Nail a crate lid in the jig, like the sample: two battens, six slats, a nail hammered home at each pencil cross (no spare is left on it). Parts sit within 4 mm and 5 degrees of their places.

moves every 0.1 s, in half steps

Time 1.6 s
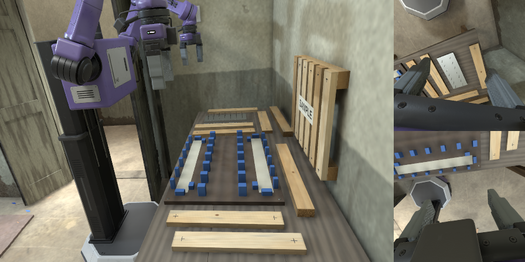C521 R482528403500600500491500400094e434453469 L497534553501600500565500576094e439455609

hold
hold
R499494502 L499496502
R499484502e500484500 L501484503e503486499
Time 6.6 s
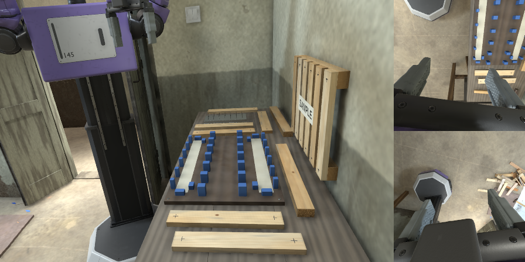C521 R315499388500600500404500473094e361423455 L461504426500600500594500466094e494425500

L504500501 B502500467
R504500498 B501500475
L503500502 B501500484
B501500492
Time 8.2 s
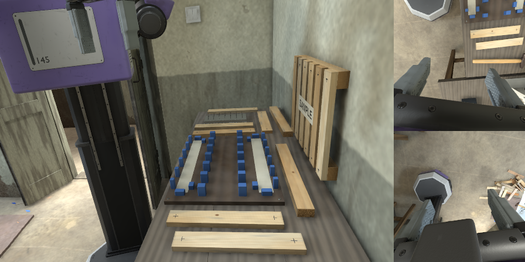C521 R316499339500600500402500481094e367423404 L465505366500600500591500458094e503425437

B537500500
B524500500
B511500500
B502500504
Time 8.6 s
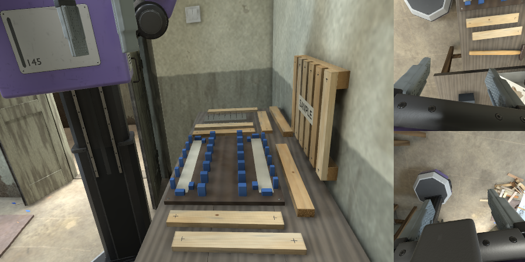C521 R318499328500600501402500481094e369423393 L467505354500600500591500458094e505425426

B500500512
B501500522
R505500496 L504502498500498500500 B502500531
B502500538
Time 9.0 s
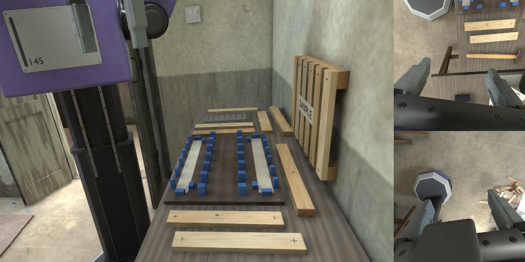C521 R324498325500600500403500476094e372423390 L471504359500600500593500463094e506425431

B502500545
R502498501 B503500552
B503500560
L501498503 B504500566
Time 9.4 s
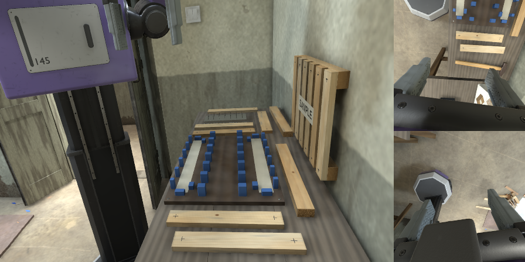C521 R344498312500600500407500462094e382423385 L485504367500600500597500478094e508425444

R504500498 B504500571
L503500499 B504500575
B504500580
B505500583
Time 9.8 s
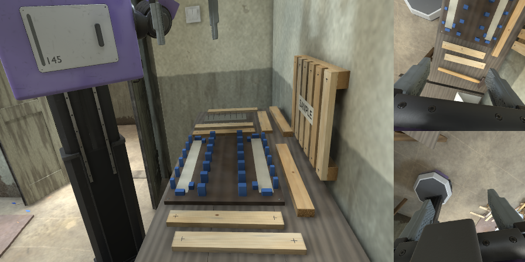C521 R376499300500600500417500444094e397423379 L502504384500600500600500499094e508425464

B505500585
L501500503 B505500586
B505500587
B505500587
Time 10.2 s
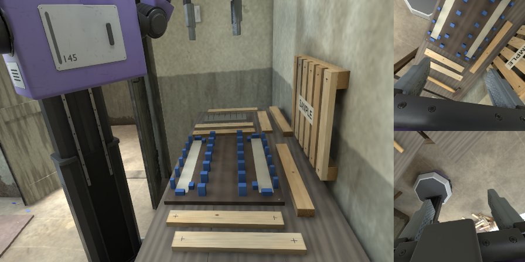C521 R415499295500600500434500425094e416423376 L516504407500600500597500524094e503425487

B504500586
B504500583
B505500580
B505500576
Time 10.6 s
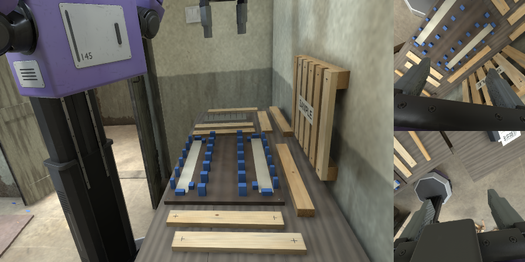C521 R453498300500600500454500411094e434423379 L524504433500600500589500546094e492425506

B504500571
B503500565
B503500559
B503500553
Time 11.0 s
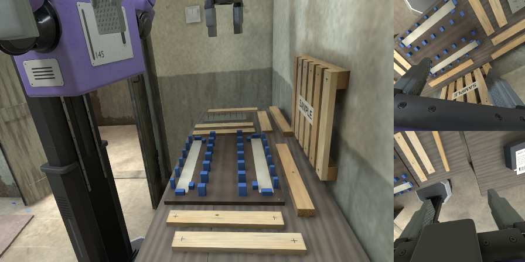C521 R481499309500600500471500404094e448423384 L526504454500600500578500562094e480425520

L498500499 B503500545
R498500499 L499500497 B503500537
B502500528
R498500496 B501500520
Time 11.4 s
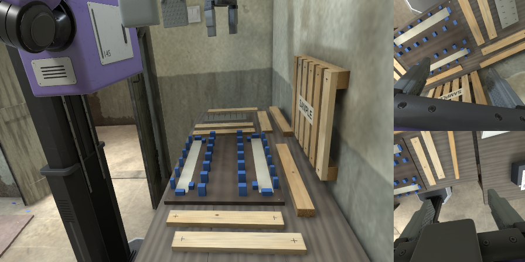C521 R497498318500600500482500402094e455423388 L525504466500600500571500571094e472425527

L499498497 B500500511
R495500497
hold
hold
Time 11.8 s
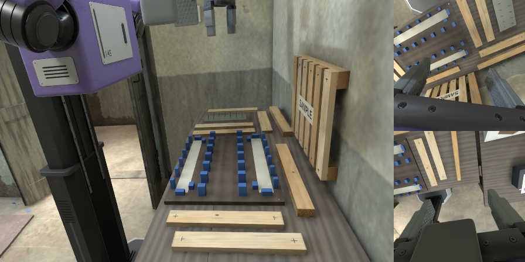C521 R499498319500600500485500401094e456423388 L524504468500600500569500572094e471425528

hold
hold
hold
hold
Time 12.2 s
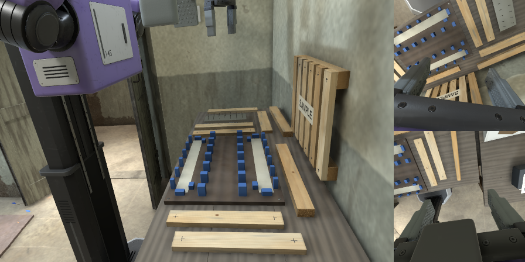C521 R499499319500600500484500401094e456423388 L525504468500600500569500572094e471425527

L517530528501510498460e525528534
L539558556501522496460e538548558
L556586582502530494460e546564570
L563594592502534494487
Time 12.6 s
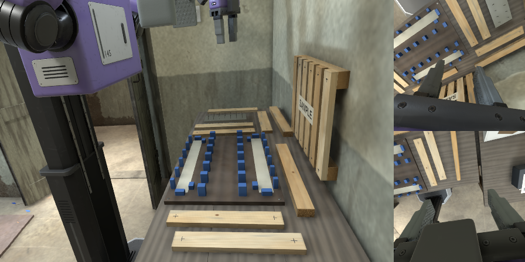C521 R499499319500600500484500401094e456423388 L530513476502600500577498564046e475431534

L564598594502534494500
L561598592503534492500
L561596592503534492500
L561596592503536492500e523572555
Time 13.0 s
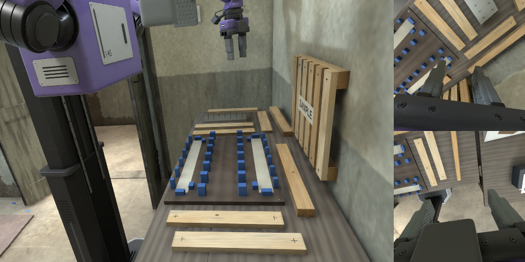C521 R499499319500600500484500401094e456423388 L540528490505600501587495549046e480441543

L562598593503536492500e522568546
L564598594503536492500e520568542
L564598594501534491500
L562596593501534491500
